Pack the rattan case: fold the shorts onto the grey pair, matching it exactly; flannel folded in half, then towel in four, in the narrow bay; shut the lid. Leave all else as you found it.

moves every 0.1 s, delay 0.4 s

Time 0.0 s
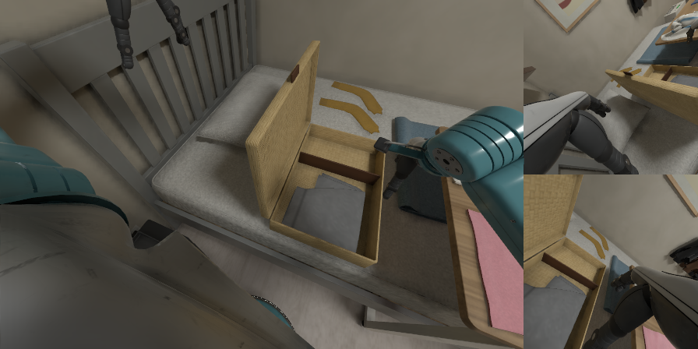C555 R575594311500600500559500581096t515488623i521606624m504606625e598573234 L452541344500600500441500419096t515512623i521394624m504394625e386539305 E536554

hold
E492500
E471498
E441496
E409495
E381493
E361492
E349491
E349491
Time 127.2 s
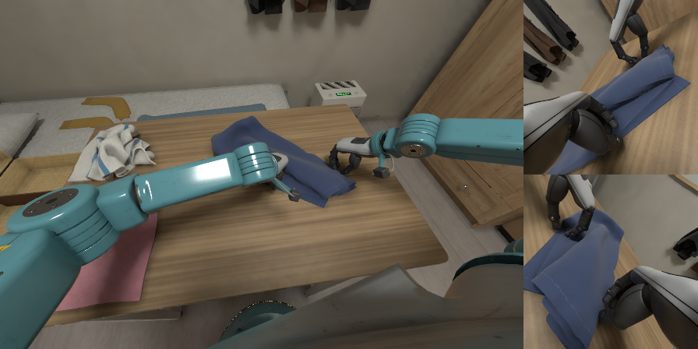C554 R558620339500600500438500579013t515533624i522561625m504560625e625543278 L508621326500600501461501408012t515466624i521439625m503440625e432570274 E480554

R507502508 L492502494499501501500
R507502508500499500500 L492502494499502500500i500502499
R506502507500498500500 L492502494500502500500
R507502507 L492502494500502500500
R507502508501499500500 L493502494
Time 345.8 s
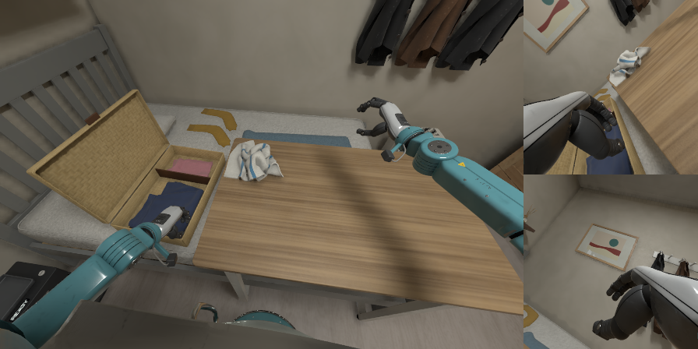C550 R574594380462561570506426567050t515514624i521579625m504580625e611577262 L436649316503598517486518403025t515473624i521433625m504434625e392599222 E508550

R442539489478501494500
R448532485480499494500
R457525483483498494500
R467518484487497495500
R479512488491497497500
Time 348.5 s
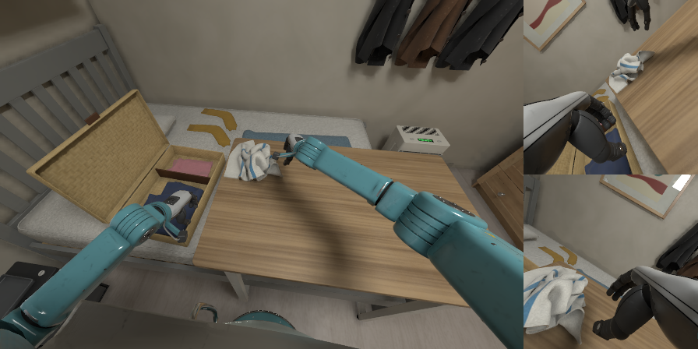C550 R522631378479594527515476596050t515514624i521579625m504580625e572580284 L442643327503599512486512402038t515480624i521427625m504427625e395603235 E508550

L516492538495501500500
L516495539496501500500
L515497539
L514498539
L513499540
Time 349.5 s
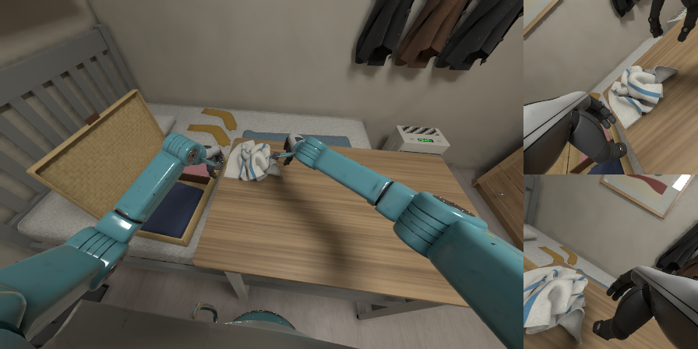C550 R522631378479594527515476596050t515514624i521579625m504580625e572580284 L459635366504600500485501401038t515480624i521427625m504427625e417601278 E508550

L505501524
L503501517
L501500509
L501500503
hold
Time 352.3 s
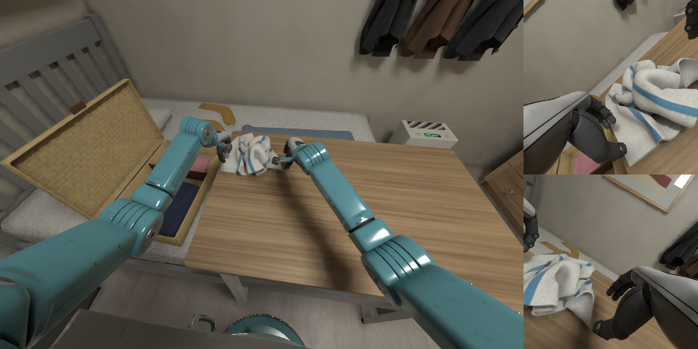C550 R521630373479594526515476596050t515514624i521579625m504580625e560597271 L464635382504600501485502401038t515480624i521427625m504427625e434594290 E508550

R498507503e502496504 L499505501e495498502
R497509504e499495505 L499507501e497499501
R497510505501500499500e498495505 L499508500
R496510504e498495505 L499508500
R496510503e497495505 L500508500
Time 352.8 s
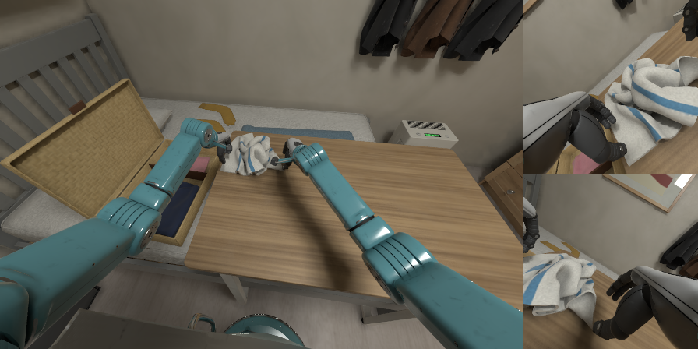C550 R521632374479594526515476596050t515514624i521579625m504580625e560596272 L463636382504600501485501401038t515480624i521427625m504427625e433594290 E508550

R496510504e496495505 L500508500499500500500
R497511503e496495505 L500508500
R497511503e496495504 L500508500
R497510502e496495504 L500508500
R497510502e496496504 L500507500
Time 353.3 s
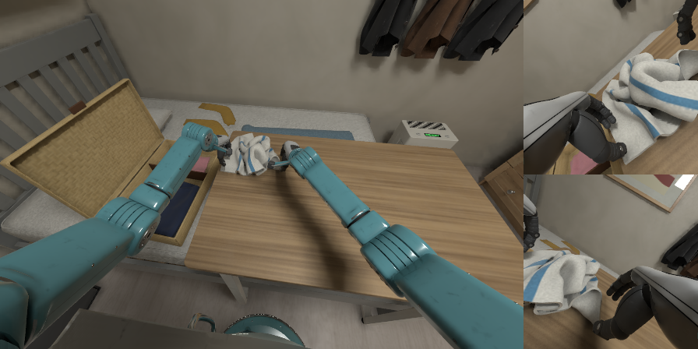C550 R519637376480594527514475596050t515514624i521579625m504580625e559593275 L463640383504600501485501401038t515480624i521427625m504427625e432594290 E508550

R498509502e496496504 L500506500
R498507501e497496503 L500505500
R499504501e499496503 L500504500
hold
R500501500
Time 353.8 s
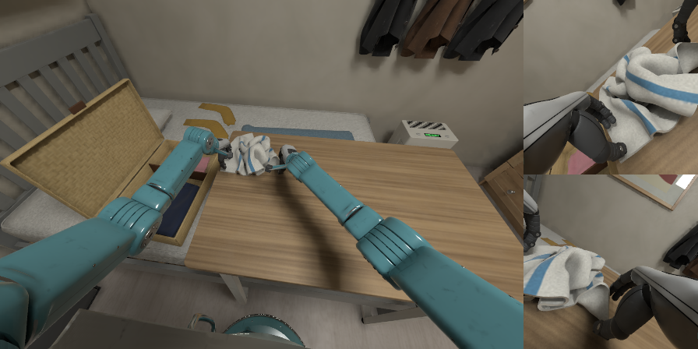C550 R517642377480594527514475596050t515514624i521579625m504580625e557590277 L463644383504600500485501401038t515480624i521427625m504427625e433594290 E508550

hold
hold
hold
Rt500507500i500495500m500495500
hold
Ri500495500m500495500
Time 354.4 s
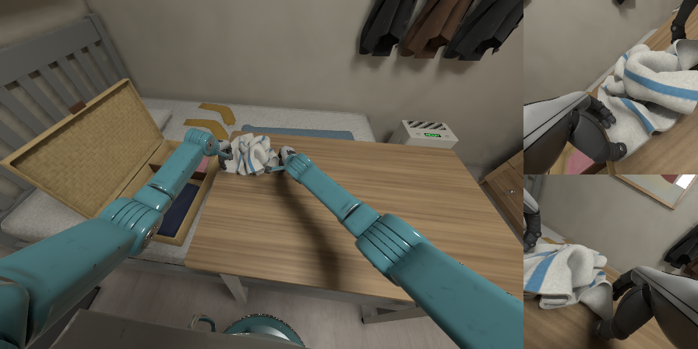C550 R517644378480594527514475596050t515514624i521579625m504580625e556589278 L463645383504600500485501401038t515480624i521427625m504427625e434594290 E508550

Rt500504500i500495500m500495500
Rt500504500i500496500m500495500
Ri500496500m500495500
Rt500504500i500496500m500495500
Rt500504500i500496500m500495500
Rt500504500i500496500m500495500
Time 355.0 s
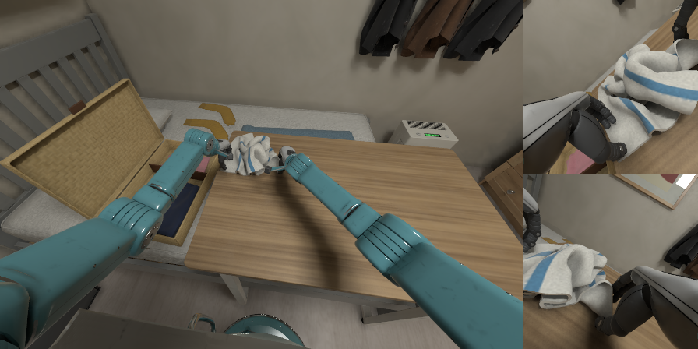C550 R517644378480594527514475596038t515521624i521573625m504574625e556589278 L463645382504600500485501401038t515480624i521427625m504427625e434594290 E508550

Rt500504500i500496500m500495500
Rt500504500i500496500m500495500
Rt500505500i500495500m500495500
Ri500495500m500495500
Rt500505500i500495500m500495500
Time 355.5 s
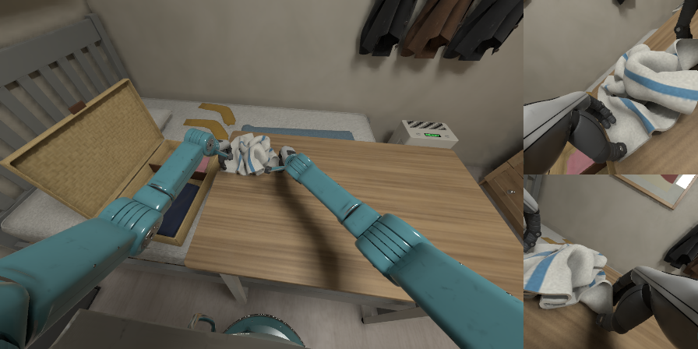C550 R517644378480594527514475596025t515527624i521567625m504566625e556589278 L463645383504600500485501401038t515480624i521427625m504427625e434594290 E508550

Rt500505500i500495500m500495500
Rt500505500i500495500m500495500
Rt500505500i500495500m500495500
Rt500505500i500495500m500495500
Rt500505500i500494500m500495500
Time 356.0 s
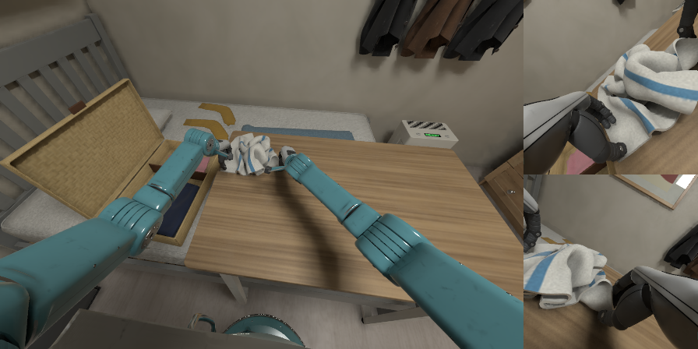C550 R517644378480594527514475596012t515533624i521560625m504558625e556589278 L463645383504600500485501401038t515480624i521427625m504427625e434594290 E508550

Rt500506499i500494499m500494499
Rt500508499i500492498
Rt501512497i500492497m500496498
Rt502526490i498483493m500492495
Rt504538480i497474487m501487492
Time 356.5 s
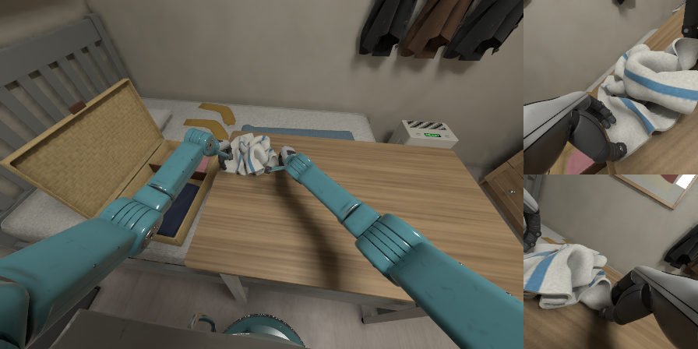C550 R517644378480594527514475596001t515537625i521555626m504552626e556589278 L463645382504600500485501401038t515480624i521427625m504427625e434594290 E508550

Rt505541478i498472486m502486492
Ri500471485
hold
hold
hold
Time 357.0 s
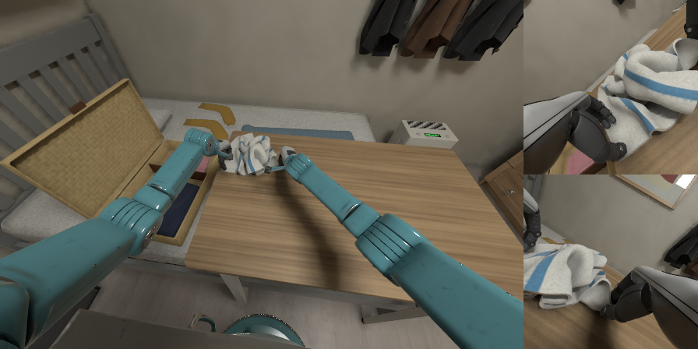C550 R517644378480594527514475596000t513539625i518553626m503550626e556589278 L463645382504600500485501401038t515480624i521427625m504427625e434594290 E508550

hold
L500501500
L500502500
L500503500501500500500
L500504500
L500504500
L501504500
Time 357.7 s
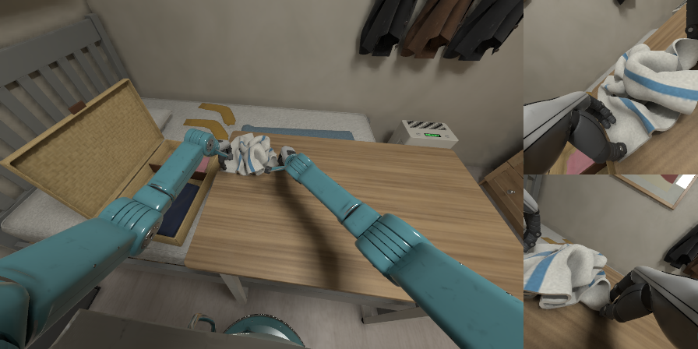C550 R517644378480594527514475596000t515540625i521552626m502547625e556589278 L463645383504600500485501401038t515480624i521427625m504427625e434594290 E508550

L500505500
hold
L500504499t501499501m499499501
Li500500501
hold
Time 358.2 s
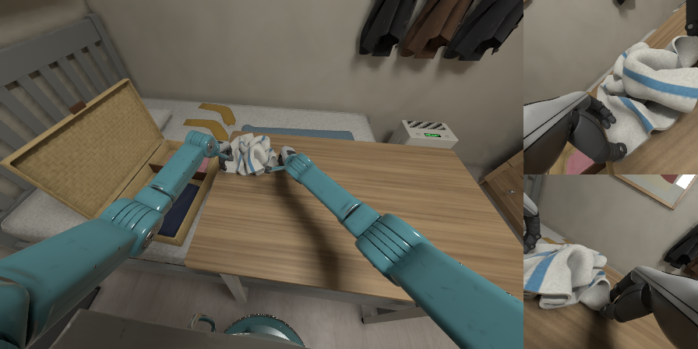C550 R517644378480594527514475596000t515540625i521552626m502547625e556589278 L463647383504600501485502401038t515481624i521427625m504427625e434594290 E508550

Lt501498500
hold
Li500499500m500499500
hold
Lt501495500i500505500m500503500
Lt501493500i500507500m500505500
hold
Lt500494499i500507499m500505500
Lt500494499i500507499m500505500
Li500507500m500505500
Lt500496500m500505500
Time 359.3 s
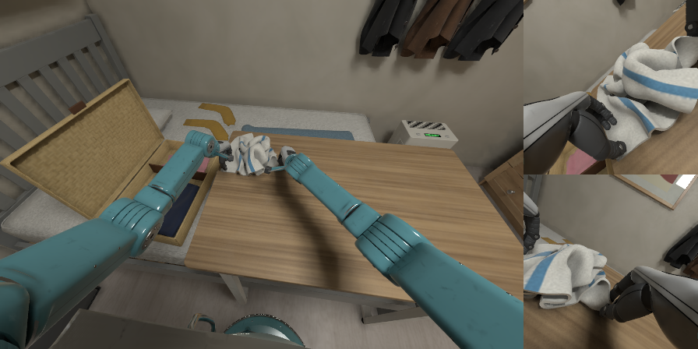C550 R517644378480594527514475596000t515540625i521552626m502547625e556589278 L463646383504600501485502401031t515477625i521431626m504430625e434594290 E508550

L500505499t500497500i500505500m500504500
Lt500497500i500507499m500504500
Lt500496500i500507499m500504500
Lt500496500i500506499m500504500
Lt500496500i500505500m500504500
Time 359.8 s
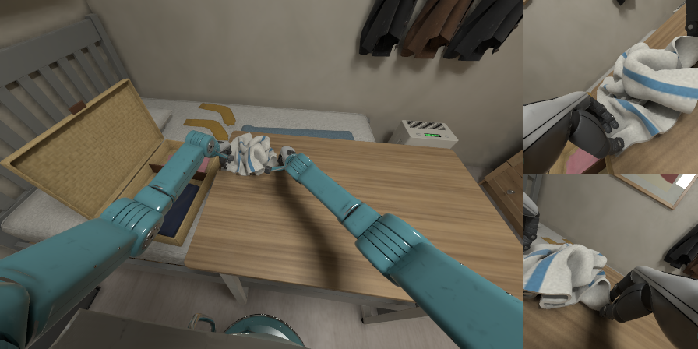C550 R517644378480594527514475596000t515540625i521552626m502547625e556589278 L463646383504600501485502401017t515471624i521439626m504437625e434594290 E508550

Lt500495500i500505500m500504500
Lt500494500i500505500m500504501
Lt500498499i500506498m500505500
Lt500499499m500506500
Li500503499m500507499
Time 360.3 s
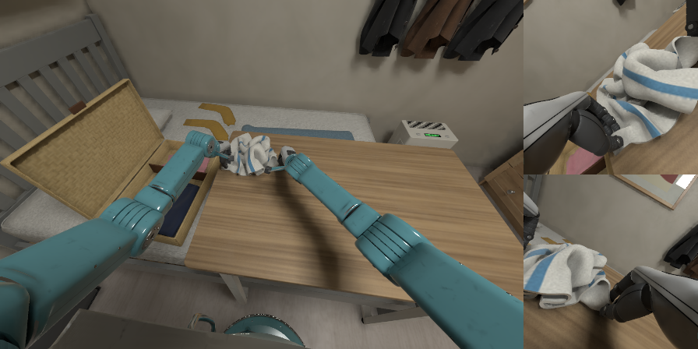C550 R517644378480594527514475596000t515540625i521552626m502547625e556589278 L463646383504600501485502401008t515468625i521446626m504443625e434594290 E508550

L499505498t502482495i499508497m501505497
Lt504468488i498516492m501508494
Lt505458480i497523487m501511492
Lt505460481m500508495
hold
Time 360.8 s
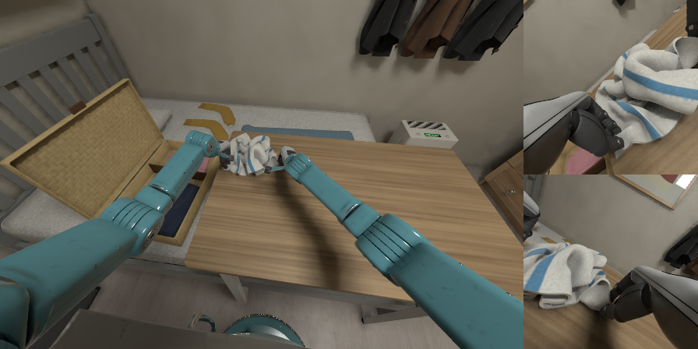C550 R517644378480594527514475596000t515540625i521552626m502547625e556589278 L463646383504600502485502401005t515470625i521452625m504448626e434594290 E508550

hold
Lt505461481i496525486m502507497
hold
hold
Lt505461480m500509495
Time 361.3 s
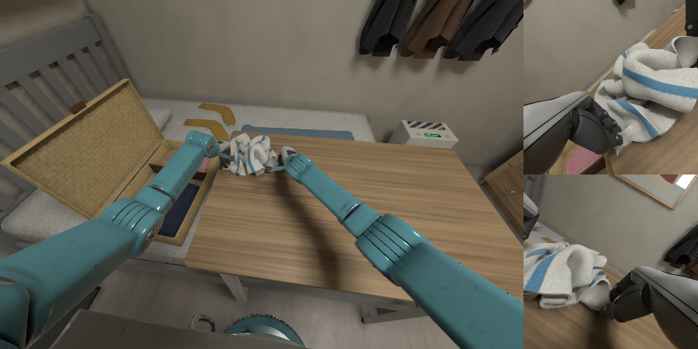C550 R517644378480594527514475596000t515540625i521552626m502547625e556589278 L463647383504600501485502401000t515465625i521451625m503452622e434594290 E508550

hold
R501499500 L500503499
R502495499499501500500 L500499499501500500500m502507496
R504491498497501500500e512497502 L500493499502500500500t505460480
R506486495496500500500e518495504 L501486498504500500500
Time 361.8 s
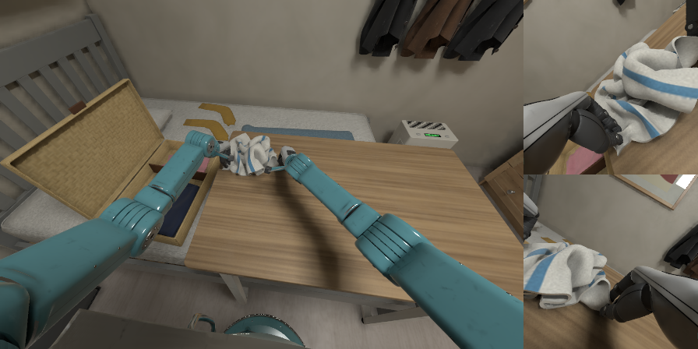C550 R517644378480594527514475596000t515540625i521552626m502547625e556589278 L463646383504600501485502401000t515465625i522451625m503452623e434594290 E508550

R508481493495500500500 L502479498505500499500
R510478492494500499500 L503475498506500499500m502508496
R512476492495500499500 L503474497506500499500i495527485
R514475493496500499500 L503475497505500499500
R516476493498501499500 L503477497504500499500
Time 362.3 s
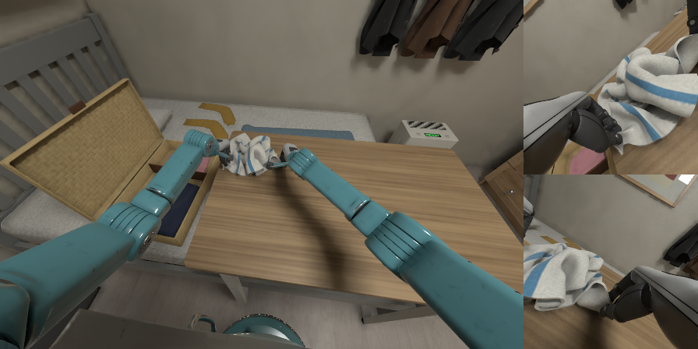C550 R519639376480595524515479597000t515540625i521552626m502547625e561589278 L464642382504600505485506401000t515464625i522450625m503453623e433596288 E508550

R517477494501501498500 L503479498503500499500
R517479494 L504480497502500499500
R518479494502500498500 L505481496502500500500
R519479493502500498500 L504482496502500500500
R520480493502500498500 L504483496502500499500
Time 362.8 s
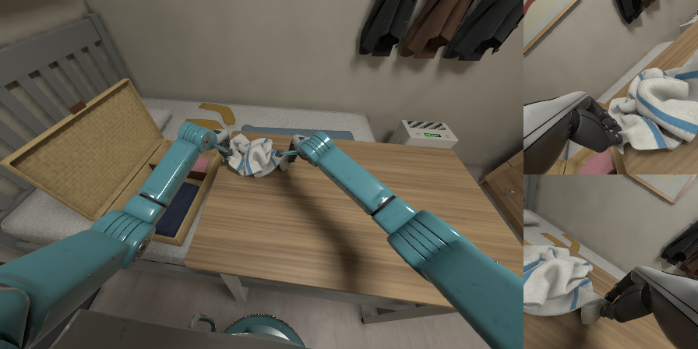C550 R526627372482597518516484598000t515540625i521552626m502547624e571587278 L465630381506599514485515402000t516464625i522450626m503453623e430598285 E508550

R519480494502500499500 L504482496502500499500
R519479494502500499500 L505483495502500499500
R520479493502500498500 L505483495503500499500
R520479493502501498500 L505483494
R519479493502501498500 L504482495502501500500
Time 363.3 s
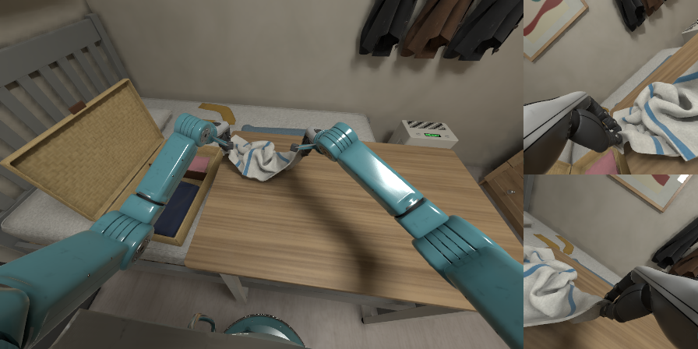C550 R536616369486596522515480597000t515540625i521552626m502547624e581587276 L467620380507598518486519403000t516464625i522450626m503453623e429598285 E508550

R518479493502500498500 L504481495502501499500
R517478494502500498500 L504481495502500499500
R517477494 L504480494502500499500
R516477493501501499500 L504479494502500499500
R515477492501500498500 L503478494502500500500
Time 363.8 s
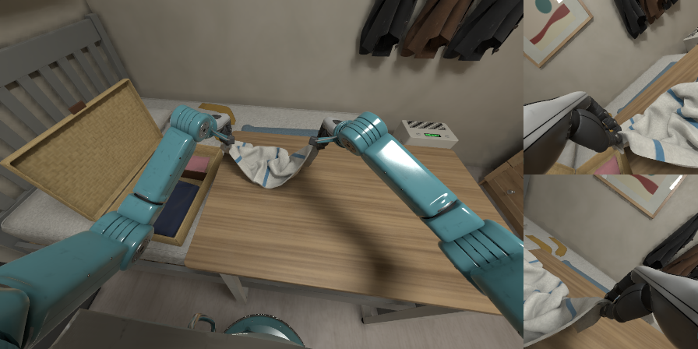C550 R546605365489596526515476596000t515540625i521552626m502547624e590585273 L470611377508597522485523404000t516464625i522450626m503453623e429598285 E508550

R514476492502500498500 L503478494502500500500
R514476492 L503478493
R514476491501501498500 L503478493501500499500
R513476491501501498500 L502478493502500499500
R512476491501500498500 L502477493
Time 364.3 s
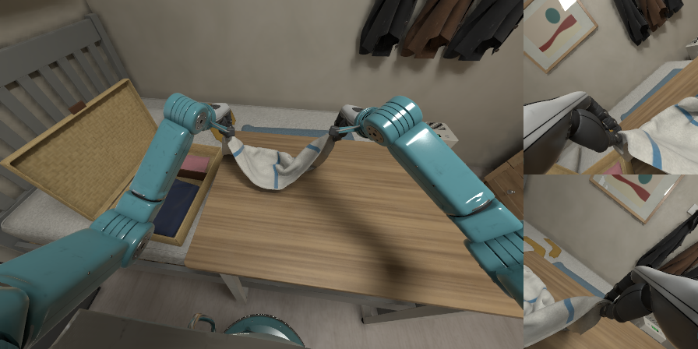C550 R554593362492595529515472595000t515540625i521552626m502547624e597581271 L472600374509596526486527405000t515464625i522450626m503453623e429597286 E508550

R512475490502500499500 L502477492502500500500
R512474490502501499500 L503477491502501499500
R512475489501501498500 L502477491
R511476490501500498500 L502477492501500499500
R509478491e510487499 L502479493
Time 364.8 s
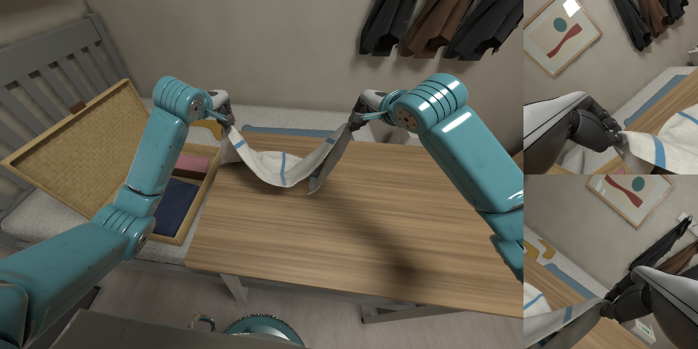C550 R561580357495595532515469594000t515540625i521552626m502547624e603576270 L473588371510595529486530406000t515464625i522450626m503453623e430595288 E508550

R507482493501500499500 L501483494501500500500
R505486495 L500487495
R503491497 L500492497501500500500
L500496498
hold
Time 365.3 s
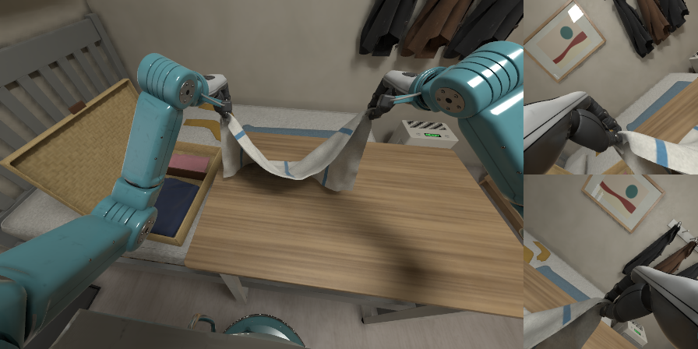C550 R567568352497594534514467593000t515540625i521552626m502547624e608571268 L474576366512594531486533407000t515464625i522450626m503453623e431592292 E508550

L500500500
hold
hold
R500500499
hold
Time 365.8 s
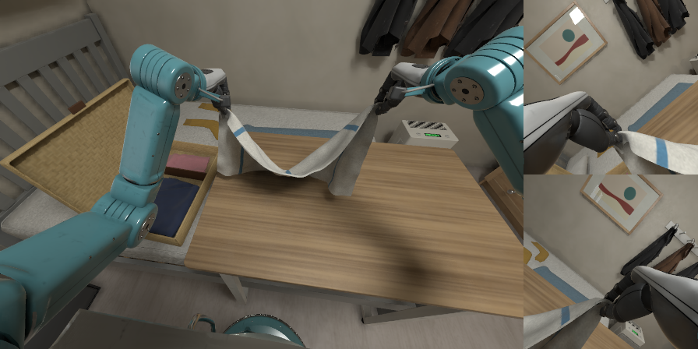C550 R568565351498594535514466593000t515540625i521552626m502547624e609568268 L474573365512594532486534407000t515464625i522450626m503453623e431591293 E508550

hold
hold
hold
hold
hold
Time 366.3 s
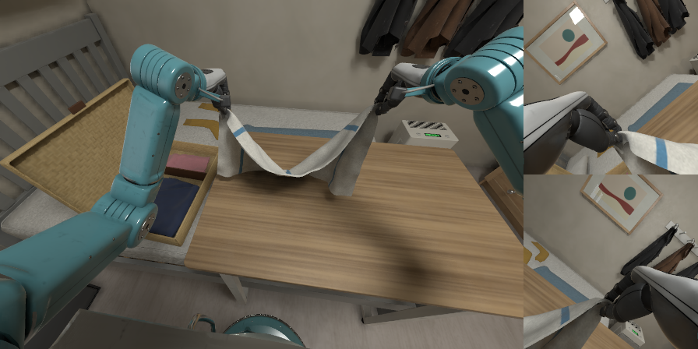C550 R568565351498594535514466593000t515540625i521552626m502547624e609568268 L474573365512594532486534407000t515464625i522450626m503453623e432591293 E508550

hold
hold
hold
hold
hold
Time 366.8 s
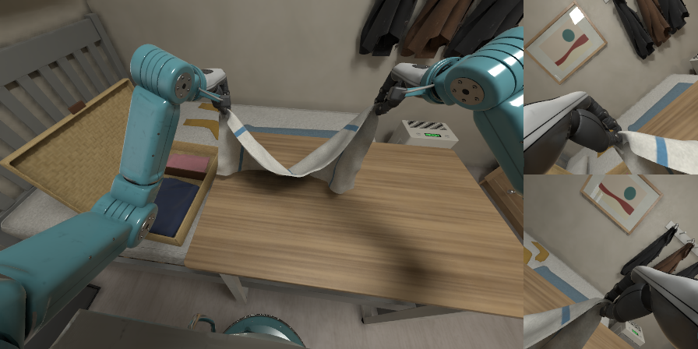C550 R568565351498594535514466593000t515540625i521552626m502547624e609568268 L474573365512594532486534407000t515464625i522450626m503453623e432591293 E508550

hold
hold
hold
hold
hold
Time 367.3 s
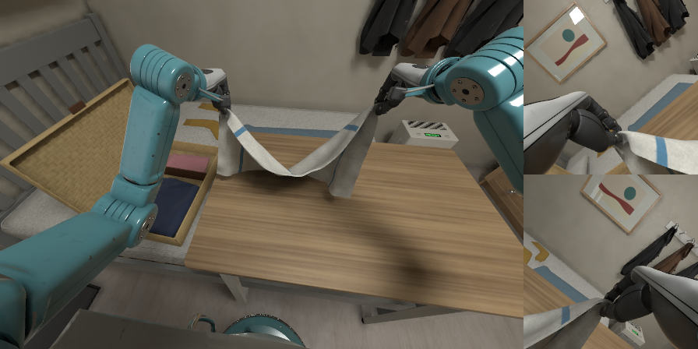C550 R568565351498594535514466593000t515540625i521552626m502547624e609568268 L474573365512594532486534407000t515464625i522450626m503453623e432591293 E508550

hold
hold
hold
hold
hold
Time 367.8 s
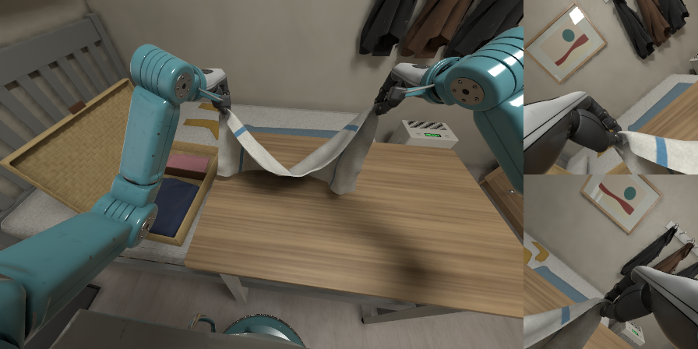C550 R568565351498594535514466593000t515540625i521552626m502547624e609568268 L474573365512594532486534407000t515464625i522450626m503453623e432591293 E508550

hold
hold
hold
hold
hold
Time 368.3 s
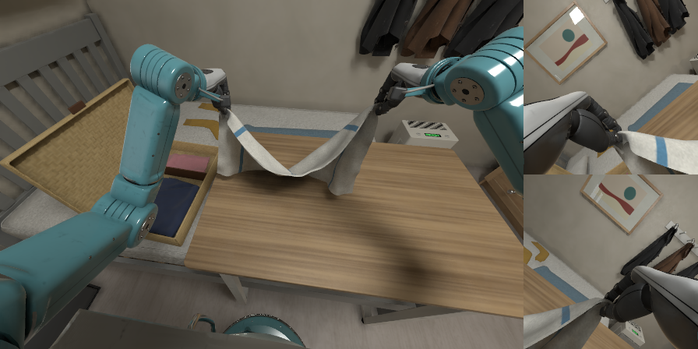C550 R568565351498594535514466593000t515540625i521552626m502547624e609568268 L474573365512594532486534407000t515464625i522450626m503453623e432591293 E508550

hold
hold
hold
hold
hold
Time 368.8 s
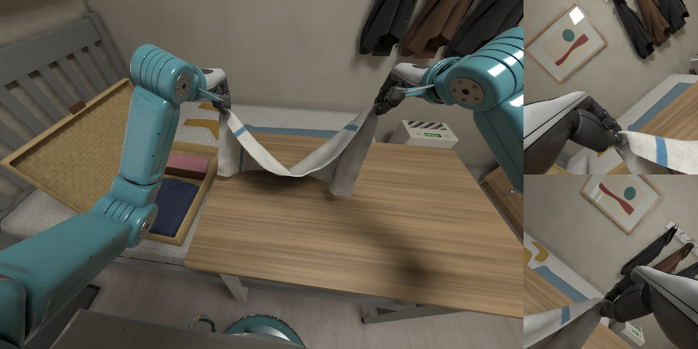C550 R568565351498594535514466593000t515540625i521552626m502547624e609568268 L474573365512594532486534407000t515464625i522450626m503453623e432591293 E508550

hold
hold
hold
hold
hold
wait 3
